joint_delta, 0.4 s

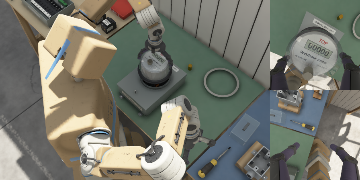R joints 141 30 -125 119 -71 26 -55, 367 -280 272, 12 -12 -98, -71 -71 0, 84, tips 0 -51 146, 0 50 147. L joints 123 26 -112 116 -71 22 -32, 347 199 211, 0 0 -100, 86 -50 0, 126, tips 0 76 145, 0 -78 144. Torso joints 534. Base. Camera 128 -659 1439, 6 51 -86, 97 -23 -6

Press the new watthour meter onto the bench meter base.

R500501500501500499501499t500500500i500501500 L489501499506506485506496t500453505i500572501 B500500500
